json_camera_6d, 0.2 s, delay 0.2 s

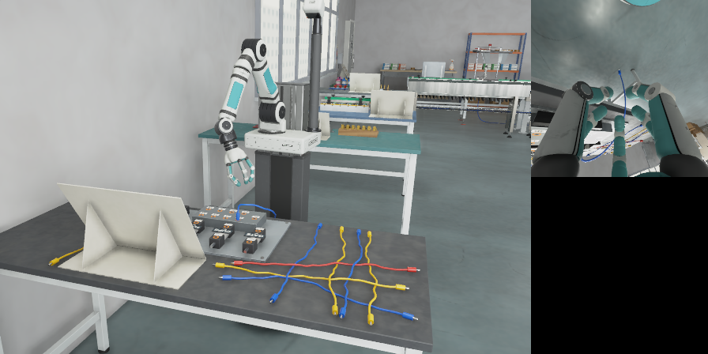R -96 18 1957, 34 94 5, 79 -25 -56, 41, tips 0 -29 147, 27 -9 147, 17 23 147, -17 23 147, -27 -9 147. Base. Camera 1499, 1 -96 -29
{"arm": {"position": [-0.096, 0.018, 1.957], "rotation": [0.511, -0.232, 0.827, 0.789, -0.254, -0.559], "gripper": 0.041, "thumb": [0.000, -0.029, 0.147], "index": [0.027, -0.009, 0.147], "middle": [0.017, 0.023, 0.147], "ring": [-0.017, 0.023, 0.147], "little": [-0.027, -0.009, 0.147]}, "base": [0.000, 0.000, 0.000]}

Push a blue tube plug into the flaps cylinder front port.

{"arm": {"position": [-0.094, 0.017, 1.958], "rotation": [0.511, -0.230, 0.828, 0.790, -0.253, -0.558], "gripper": 0.040, "thumb": [0.000, -0.029, 0.147], "index": [0.027, -0.008, 0.147], "middle": [0.017, 0.023, 0.147], "ring": [-0.017, 0.023, 0.147], "little": [-0.028, -0.009, 0.147]}, "base": [-0.028, 0.026, 0.001]}
